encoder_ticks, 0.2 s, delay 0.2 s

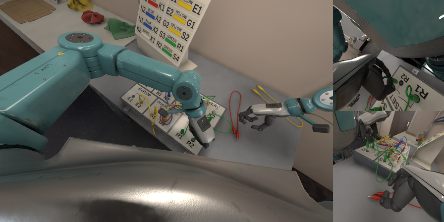R joints 9 70 -14 111 102 -74 -36, 325 -312 900, -36 10 -93, 46 88 -9, 9, tips 18 30 106, 17 65 108, 7 43 74. L joints 85 9 -98 111 95 -52 -39, 237 -94 930, 3 -6 -100, 70 71 -2, 0, tips 18 -36 106, 20 -54 109, 6 -45 63. Torso joints 320. Base. Camera 125 9 1354, 44 6 -90, 14 -99 0
2152,2841,1891,3313,3212,1211,1642,9,18,30,106,17,65,108,7,43,74,3011,2145,935,3316,3133,1460,1600,0,18,-36,106,20,-54,109,6,-45,63,320,0,0,2048

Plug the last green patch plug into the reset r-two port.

2080,2851,1921,3357,3167,1278,1474,9,17,30,107,17,64,108,6,44,74,3012,2145,935,3316,3133,1460,1601,0,19,-45,102,21,-44,103,6,-44,63,320,0,0,2048
